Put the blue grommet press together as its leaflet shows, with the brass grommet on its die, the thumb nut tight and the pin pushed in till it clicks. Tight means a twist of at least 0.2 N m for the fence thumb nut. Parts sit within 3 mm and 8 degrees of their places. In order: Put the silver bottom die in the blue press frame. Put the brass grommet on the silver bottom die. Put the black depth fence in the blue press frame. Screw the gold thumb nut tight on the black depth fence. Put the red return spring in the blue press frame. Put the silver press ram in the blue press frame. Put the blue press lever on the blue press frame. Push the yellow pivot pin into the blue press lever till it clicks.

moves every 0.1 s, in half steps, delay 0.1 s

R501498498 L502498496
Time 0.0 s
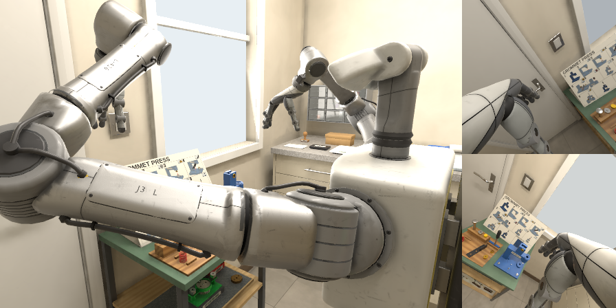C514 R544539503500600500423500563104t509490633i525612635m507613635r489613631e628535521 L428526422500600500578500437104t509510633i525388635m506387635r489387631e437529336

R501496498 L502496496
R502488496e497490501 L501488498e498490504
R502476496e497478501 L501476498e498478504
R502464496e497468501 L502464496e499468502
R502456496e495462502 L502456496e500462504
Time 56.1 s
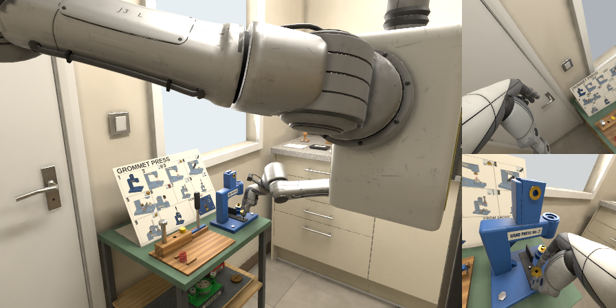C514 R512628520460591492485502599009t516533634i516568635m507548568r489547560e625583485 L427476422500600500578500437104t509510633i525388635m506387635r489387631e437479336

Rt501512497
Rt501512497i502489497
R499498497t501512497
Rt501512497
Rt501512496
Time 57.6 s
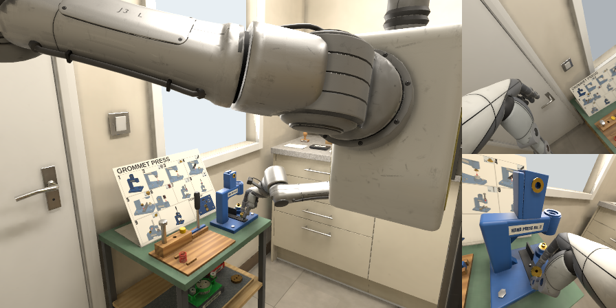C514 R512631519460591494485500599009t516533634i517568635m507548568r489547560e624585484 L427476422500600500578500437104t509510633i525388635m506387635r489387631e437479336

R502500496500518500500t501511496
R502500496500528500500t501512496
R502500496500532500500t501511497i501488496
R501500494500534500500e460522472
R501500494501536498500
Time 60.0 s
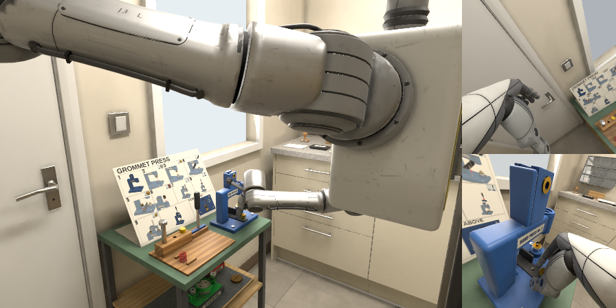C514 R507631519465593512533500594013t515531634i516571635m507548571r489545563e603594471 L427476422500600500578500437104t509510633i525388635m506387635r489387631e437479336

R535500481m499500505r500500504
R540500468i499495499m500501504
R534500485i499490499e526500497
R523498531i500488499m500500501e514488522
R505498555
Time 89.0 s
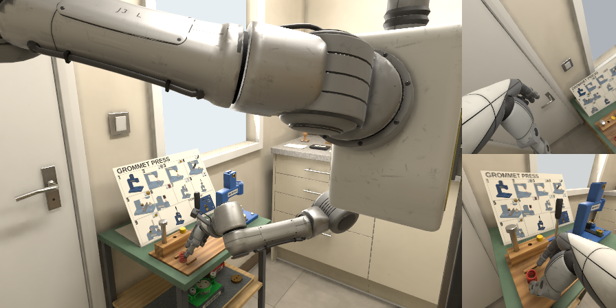C514 R464630454442582498496500600020t514525634i516576636m507547580r489544571e580597451 L427476422500600500578500437104t509510633i525388635m506387635r489387631e437479336

R490518502
R493514501
R494510499
hold
hold
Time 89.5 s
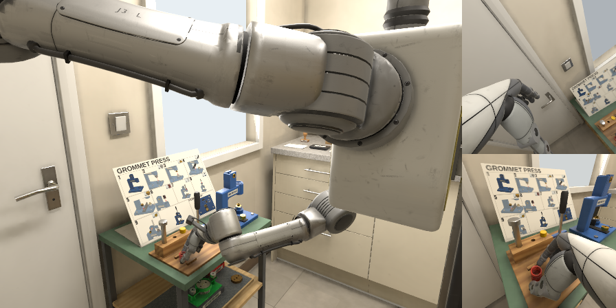C514 R461635454442582498496500600020t514525634i516576636m507547580r489544571e577596449 L427476422500600500578500437104t509510633i525388635m506387635r489387631e437479336

R503498499
hold
hold
hold
R504498502
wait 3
Rt500502500i500495499
Rt501506500i500494499
Rt501509500i500495500
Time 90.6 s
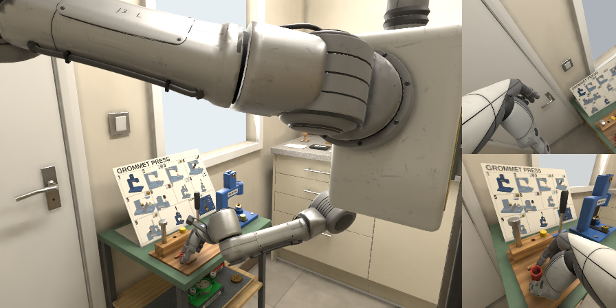C514 R461635454442582498496500600020t514526634i516575636m507547580r489544571e577596449 L427476422500600500578500437104t509510633i525388635m506387635r489387631e437479336

Rt501506500i500496500
Ri500496500
Rt500499500i500499500
Rt500504499i501496499m500500499r500500499
Rt500509498i501492498m500500496r500500497
Rt501511497i502490497r500500497
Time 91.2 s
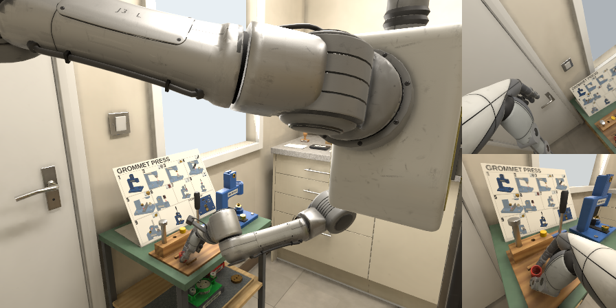C514 R461635454442582498496500600010t516532634i517570635m507547580r489544571e577596449 L427476422500600500578500437104t509510633i525388635m506387635r489387631e437479336

Rt500510497i501490497m500500497r500500497
R503494499t501511497i501489497m500500497r500500497
R503490499t501511497m500500497r500500497
R502484501t501511497m500500497r500500497
R504478502t501511497m500500497r500501497
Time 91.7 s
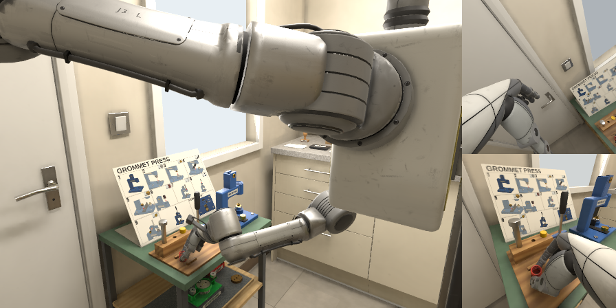C514 R461634454442582498496500600008t516534634i516568635m507547574r489544566e577596449 L427476422500600500578500437104t509510633i525388635m506387635r489387631e437479336

R504472502e493496510
R503470499t501511497m500500497r500501497
R502478501t501511497m500500497
R503488499t501511497r500501498
Rt501511497m500501498
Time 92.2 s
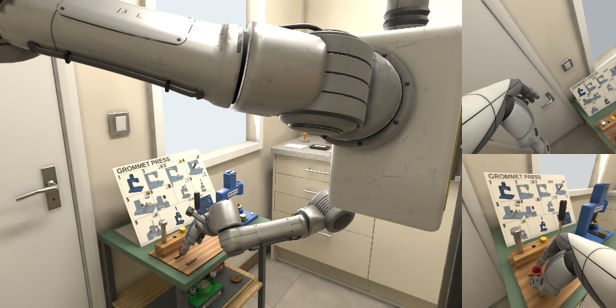C514 R462628454442582498496500600008t516534634i516568635m507547570r489545561e577596451 L427476422500600500578500437104t509510633i525388635m506387635r489387631e437479336

Rt501511497r500501499
Rt501511497
R508494511500498500500t501511497
R518488528500496500500t501511497
R535478552500494500500t501511497
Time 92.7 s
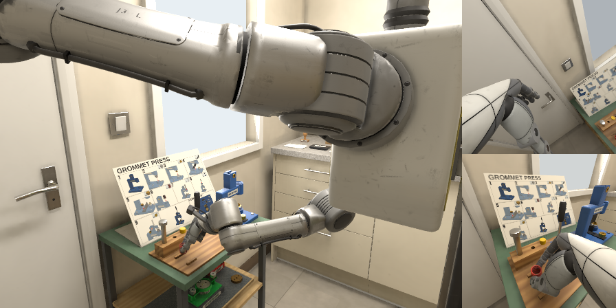C514 R462627455442582497495500600009t516534634i516568635m507548568r489546560e577596451 L427476422500600500578500437104t509510633i525388635m506387635r489387631e437479336

R553468571500492500500t501511497e553496561
R566460580500492500500t501511497e566492571
R573458579500490500500t501511497e576488569
R578460574500490500500t501511497e580484564
R581460571500490500500t501511497e583478563
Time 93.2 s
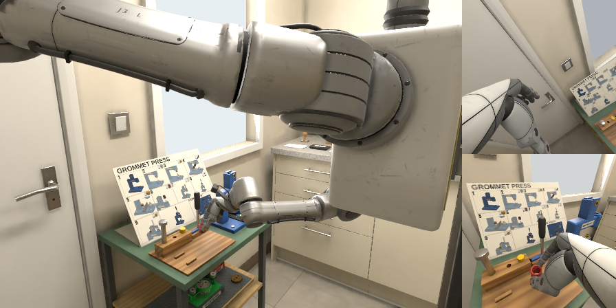C514 R478618474443582493487500599009t516534634i516568635m507548568r489546560e593595466 L427476422500600500578500437104t509510633i525388635m506387635r489387631e437479336

R581460571500492500500t501511497e586472562
R581460571500490500500t501511497e588466561
R580460573500490500500t501511497e588458561
R580460575500490500500t501511497e589448560
R576460578500490500500t501511497e587438559
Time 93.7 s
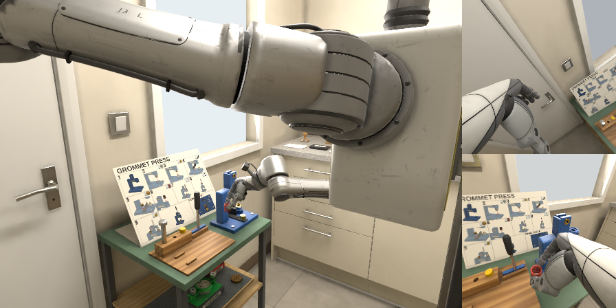C514 R499608493444582488478500598009t516534634i516568635m507548568r489546560e617587482 L427476422500600500578500437104t509510633i525388635m506387635r489387631e437479336

R573460581500490500500t501511497e586430556
R563460587500488500500t501511497e577422556
R553460594500488500500t501511497e565416555
R535464598500488500500t501511497e545414554
R513468603500488500500t501511497
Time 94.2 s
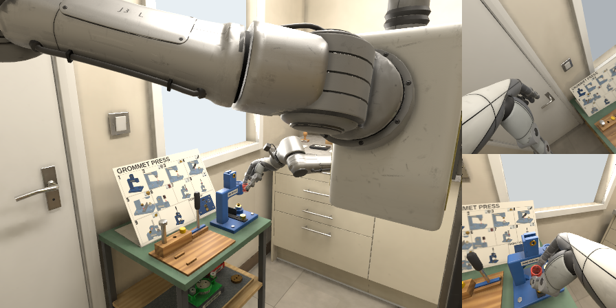C514 R516598516445582482468500595009t516534634i516568635m507548568r489546560e639568497 L428476422500600500578500437104t509510633i525388635m506387635r489387631e437479336

R487476602500488500500t501511497
R460488589502488501500t501511497
R455504563502492501500t501511497
R469518532500496500500t501511497
R488520507t501511497
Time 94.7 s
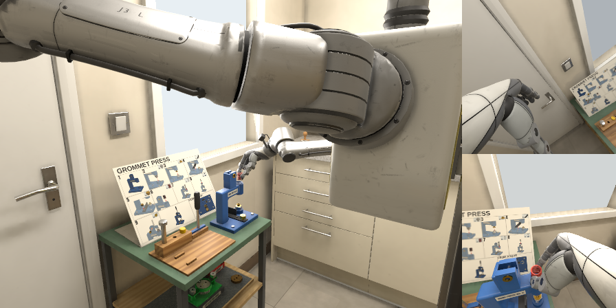C514 R509595538447582476459500591009t516534634i516568635m507548568r489546560e635554508 L427476423500600499578500437104t509510633i525388635m506387635r489387631e437479336

Rt501511497
R500502496t501511497
Rt501511497
Rt501511497
Rt501511497
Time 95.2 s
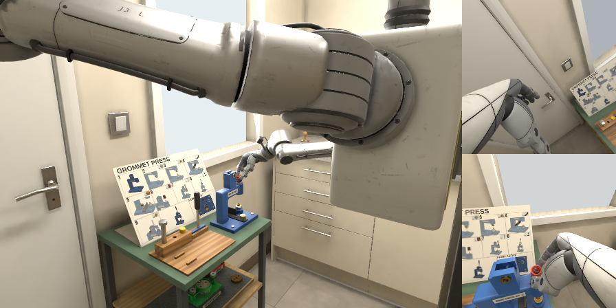C514 R508597539447582476458500591009t516534634i516568635m507548568r489546560e633555508 L428475422500600500578500437104t509510633i525388635m506387635r489387631e437479336

Rt501511497
R500498496t501511497
Rt501511497
Rt501511497
Rt501511497
Rt501511497
Rt501511497
R501500498502500501500t501511497
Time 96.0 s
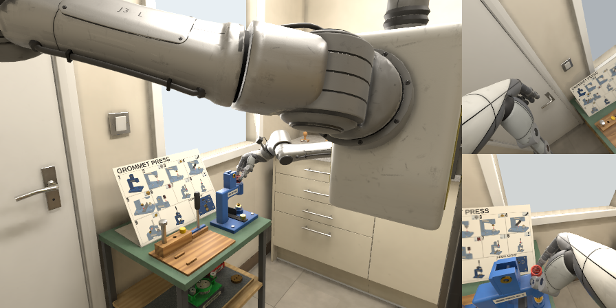C514 R508598538447582476458500591009t516534634i516568635m507548568r489546560e633556508 L427476422500600500578500437104t509510633i525388635m506387635r489387631e437479336

R503502499t501511497
R503504499t501511497
R501504498t501511497
R502504496t501511497
R502500496t501511497
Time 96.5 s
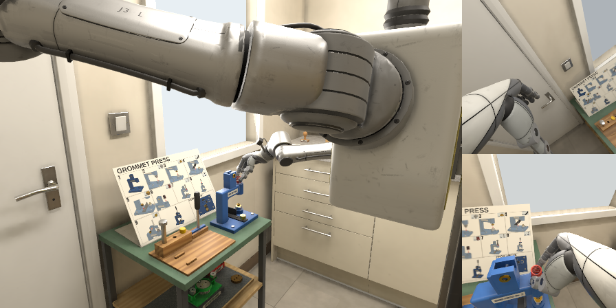C514 R508599539447582476458500591009t516534634i516568635m507548568r489546560e633557507 L428476422500600500578500437104t509510633i525388635m506387635r489387631e437479336

Rt501511497
Rt501511497
Rt500508498i501492498
Rt500503499i500497499
Rt500499500i500501500
hold
Rt500499500i500501500
hold
Rt500497500i500503500
Rt499493500i500506500m500499503r500499503
Rt499493500i500506500m500499506r500498506
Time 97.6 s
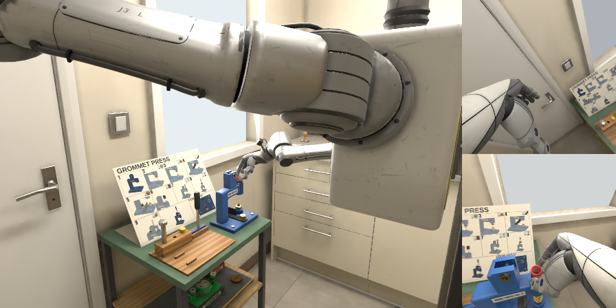C514 R508599539447582476458500591014t515530634i516572635m507548568r489546560e633557507 L428476422500600500578500437104t509510633i525388635m506387635r489387631e437479336

Rm499500506r500497507
Rm499500507r500499506
Ri500501500m500500506r500500505
Rm500500502
Rm500500502r500500502
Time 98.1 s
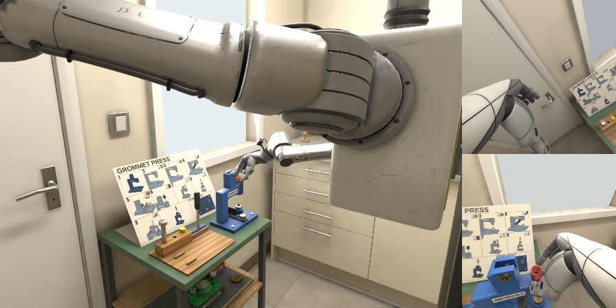C514 R508599539447582476458500591022t514524634i516578635m507547578r489544570e633557507 L428476422500600500578500437104t509510633i525388635m506387635r489387631e437479336

R503494499m500500502
R510484502
R516470503
R518456495e515466516
R511442481
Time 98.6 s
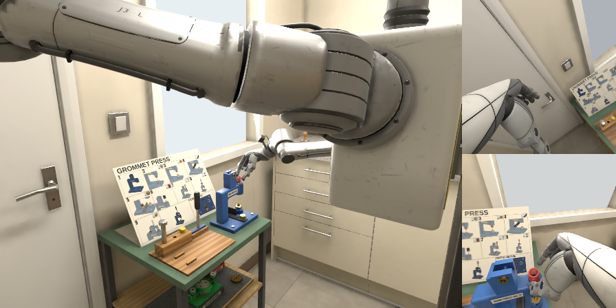C514 R510595539447582476459500591023t514524634i516578635m507547580r489544571e635555508 L427476422500600500578500437104t509510633i525388635m506387635r489387631e437479336

R502430459499502502500
R493426435499504502500
R483444415499504502500
R473466403498504504500e465530495
R463490401
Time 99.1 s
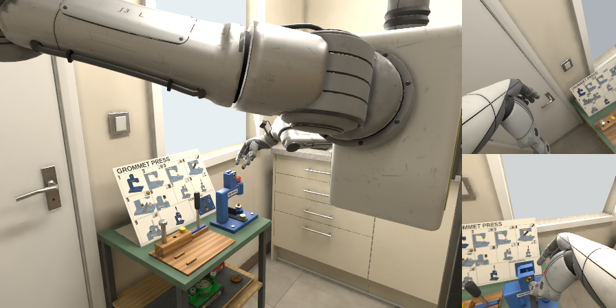C514 R509579524445581478461499592023t514524634i516578635m507547580r489544571e636551510 L428476422500600499578500437104t509510633i525388635m506387635r489387631e437479336

R454508401499502502500
R448522405499504502500
R445528410e422566468
R440534416497502501500e419558466
R436538421499502502500e419556462
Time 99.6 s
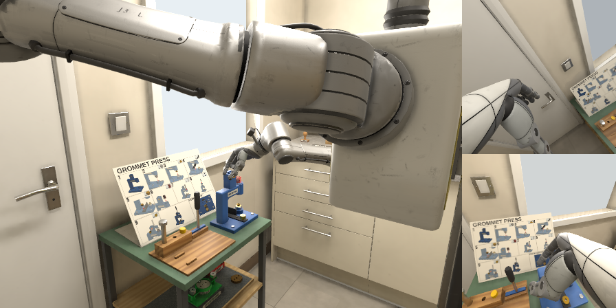C514 R495584500443579479464499593023t514524634i516578635m507547580r489544571e620567503 L427476422500600499578500437104t509510633i525388635m506387635r489387631e437479336

R430538427498502504500e417552456
R429538431e418544454
R424538436499502502500e417536452
R422540441499504502500e417530450
R418538444e417524452
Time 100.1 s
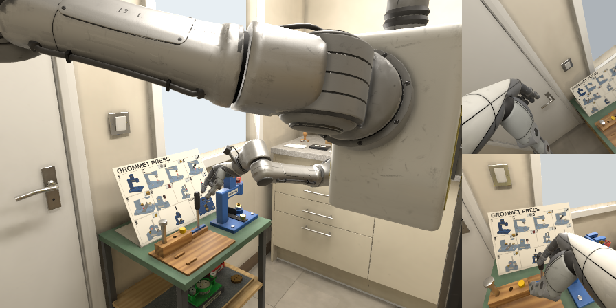C514 R475594482441578479466500594023t514524634i516578635m507547580r489544571e598580492 L427476422500600499578500437104t509510633i525388635m506387635r489387631e437479336

R418538448499502502500e418518453
R416536454e420510454
R419532460500504504500e425504453
R438522468
R460514477
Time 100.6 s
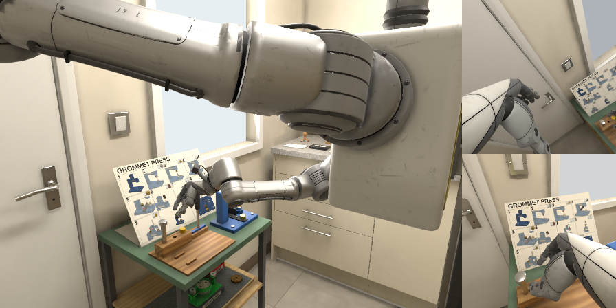C514 R453604469440577480469500595023t514524634i516578635m507547580r489544571e577584479 L427476422500600500578500437104t509510633i525388635m506387635r489387631e437479336

R483506490499502502500
R496500498
hold
hold
hold
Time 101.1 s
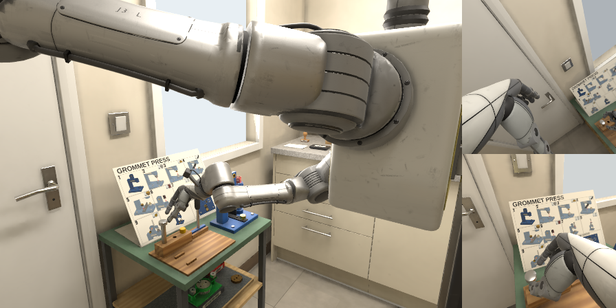C514 R449606467439577481470500595023t514524634i516578635m507547580r489544571e571584475 L427476422500600500578500437104t509510633i525388635m506387635r489387631e437479336

hold
hold
R505498503
hold
hold
hold
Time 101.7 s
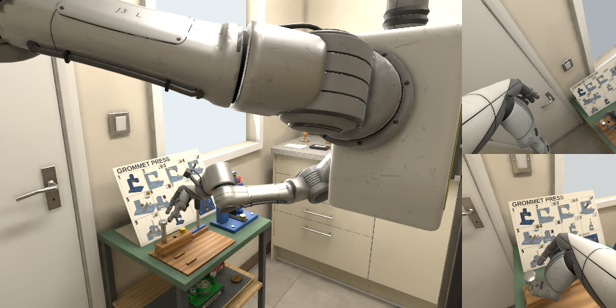C514 R449606467439577481470500595023t514524634i516578635m507547580r489544571e572584475 L427476422500600500578500437104t509510633i525388635m506387635r489387631e437479336

R495510497
R487520494
R484522492
R487518494
R491512496
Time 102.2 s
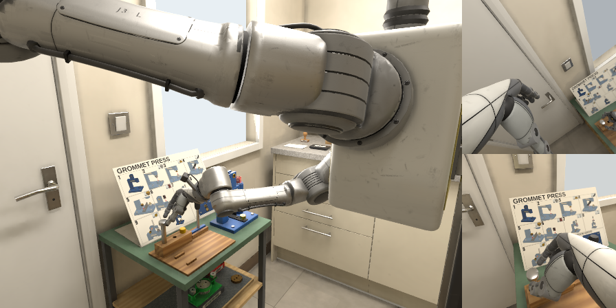C514 R446609467439577481470500595023t514524634i516578635m507547580r489544571e570584473 L427476422500600500578500437104t509510633i525388635m506387635r489387631e437479336

R495508497
R498504499
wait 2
Rt500501500i500499500
Rt501504500i500495500
Rt501508500i500492500
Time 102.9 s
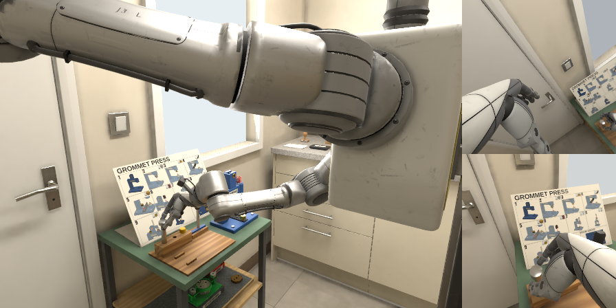C514 R444612466439577481470500595022t514524634i516578635m507547580r489544571e569585472 L427476422500600500578500437104t509510633i525388635m506387635r489387631e437479336

Rt501509500i500490500
Rt500503499i500496499
Rt500509498i501491497m500500497r500500497
Rt501515495i502485495
Rt501516496m500500496r500500497
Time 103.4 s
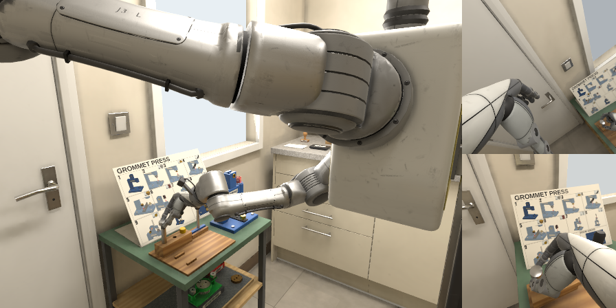C514 R444612466439577481470500595012t515530634i516570635m507547579r489544570e569585472 L427476422500600500578500437104t509510633i525388635m506387635r489387631e437479336

R503496499t501516496i502485496m500500497r500500497
R503492499t501515496m500500497r500500497
R503486499t501515496m500500497r500500497e493492510
R502474501t501515495m500500497r500501497
R502464501t501515495m500500497r500501497
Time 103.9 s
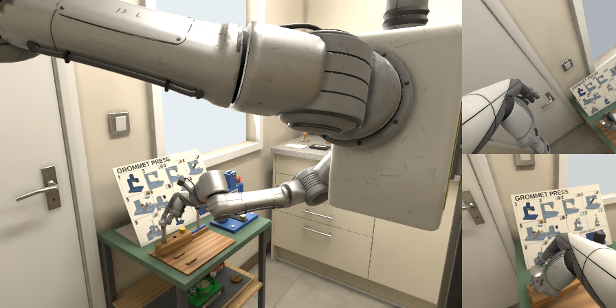C514 R444611466439577481470500595011t515532634i516570635m507548574r489544565e568584472 L427476422500600500578500437104t509510633i525388635m506387635r489387631e437479336

R504458502t501515495m500500497r500501497
R504458500t501515496m500500497
R504462500t501515496m500501497r500501498
R502466501t501515496i503485495
R502478501t501515496r500501499
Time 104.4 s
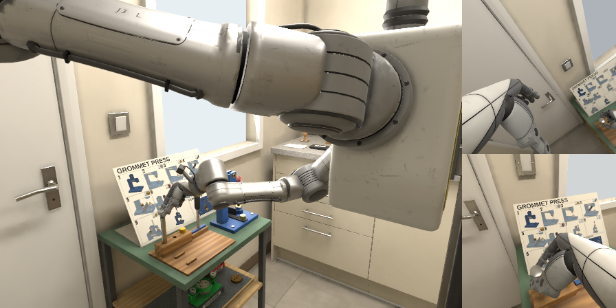C514 R444602466439577481470500595011t515532634i516570635m507548569r489545561e567582474 L427476422500600500578500437104t509510633i525388635m506387635r489387631e437479336

Rt501515496
Rt501516496
Rt501516496
R506496501t501516496
R519486511t501516495e509494518
